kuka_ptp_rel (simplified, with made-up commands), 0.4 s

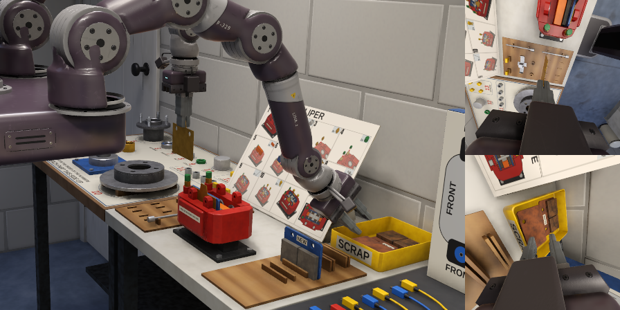R joints 4 65 34 60 0 -27 -90, 648 -227 79, 73 -5 -68, 68 -3 74, 28. L joints -2 27 23 103 0 27 -88, 433 173 237, 0 0 -100, -100 0 0, 1. Torso joints 850. Base. Camera -314 -1185 557, 53 81 -25, 84 -54 4

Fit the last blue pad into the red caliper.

R: PTP_REL {A1 0.32, A2 -11.80, A3 1.27, A4 11.15, A5 -0.11, A6 12.20, A7 -0.92}
L: PTP_REL {A1 -0.01, A2 0.04, A3 -0.02, A4 -0.06, A5 -0.01, A6 0.05, A7 0.01}
L: GRIP(0.0)
